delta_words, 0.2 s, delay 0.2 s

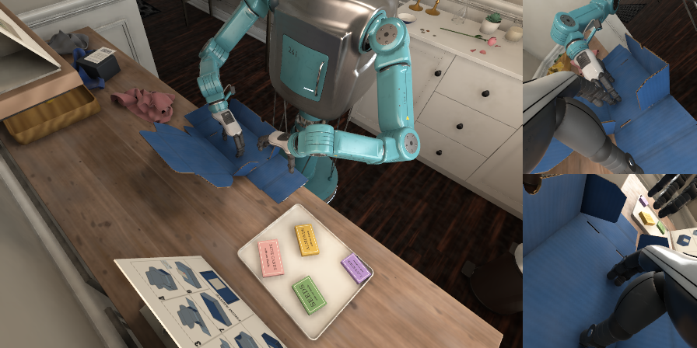R -83 758 702, -5 100 -5, 61 -1 -79, 80, tips 15 -1 124, 21 94 126, 4 94 125. L 67 666 569, -9 99 8, 72 13 -68, 96, tips 15 12 123, 21 -106 124, 4 -107 125. Base. Camera 1575, 2 80 60, 100 -3 0

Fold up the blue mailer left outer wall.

R down 11 away 2 tipaway 0 close 15t504506501i501499501m500500500 L right 29 down 6 near 10 tipaway 2 ccw 4 tipleft 3t500500500i500501500m500500500
